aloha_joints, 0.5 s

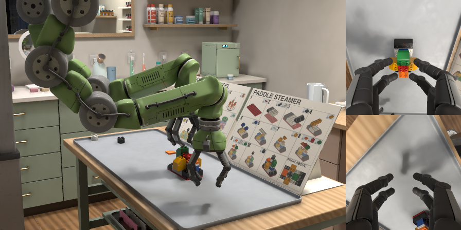R joints 17 -26 59 72 132 131 -26, 419 -301 899, 0 0 -100, -79 62 0, 42, tips 18 -29 147, 18 29 146, -18 29 147, -18 -29 146. L joints -31 15 24 72 123 144 -26, 490 -45 937, 0 0 -100, 100 1 0, 44, tips 19 29 146, 18 -31 146, -18 -20 144, -18 21 145. Torso joints 797. Base. Camera -249 -1289 1348, 47 85 -21, 87 -49 0
[-0.533, 0.256, 0.423, 1.263, 2.144, 2.519, -0.453, 0.35, 0.019, 0.029, 0.146, 0.018, -0.031, 0.146, -0.018, -0.020, 0.144, -0.018, 0.021, 0.145, 0.293, -0.457, 1.025, 1.255, 2.305, 2.291, -0.461, 0.33, 0.018, -0.029, 0.147, 0.018, 0.029, 0.146, -0.018, 0.029, 0.147, -0.018, -0.029, 0.146, 0.797, 0.000, 0.000, 0.000]

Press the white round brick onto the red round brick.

[-0.340, -0.073, 0.701, 1.393, 1.978, 2.720, -0.812, 0.34, 0.019, 0.029, 0.147, 0.018, -0.030, 0.146, -0.018, -0.029, 0.146, -0.018, 0.028, 0.146, 0.293, -0.456, 1.024, 1.254, 2.306, 2.291, -0.461, 0.33, 0.018, -0.030, 0.147, 0.018, 0.029, 0.146, -0.018, 0.029, 0.147, -0.018, -0.028, 0.146, 0.797, 0.000, 0.000, 0.000]
